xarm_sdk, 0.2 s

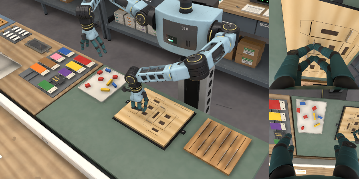R 379 -379 295, 0 0 -100, 0 100 0, 112, tips 19 -66 131, 19 66 131, -19 66 131, -19 -66 131. L 442 -45 69, -2 10 -99, -100 -10 1, 0, tips 19 5 130, 19 -6 131, -19 -5 130, -19 5 130. Base. Camera 1202 594 1124, -55 -48 -68, -58 81 -10
right.set_servo_cartesian([379.5, -378.6, 294.6, 180.0, -0.1, -180.0])
right.set_gripper_position(850)
right.move_thumb(18.6, -65.8, 131.2)
right.move_index(18.6, 65.7, 131.2)
right.move_middle(-18.6, 65.7, 131.2)
right.move_ring(-18.6, -65.7, 131.2)
left.set_servo_cartesian([442.2, -44.7, 68.7, 179.6, 5.8, -84.4])
left.set_gripper_position(0)
left.move_thumb(18.9, 5.1, 129.7)
left.move_index(18.6, -6.2, 130.6)
left.move_middle(-18.6, -5.0, 130.3)
left.move_ring(-18.6, 4.5, 129.9)
base.move(0.0, 0.0, 0.0)

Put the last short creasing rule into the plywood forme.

right.set_servo_cartesian([379.4, -378.4, 294.6, 179.9, -0.1, -180.0])
left.set_servo_cartesian([451.2, -78.8, 66.1, 179.9, 6.1, -92.9])
left.set_gripper_position(2)
left.move_thumb(18.8, -15.5, 116.5)
left.move_index(18.6, 26.6, 106.7)
left.move_middle(-18.6, 25.5, 107.5)
left.move_ring(-18.6, -26.2, 107.1)
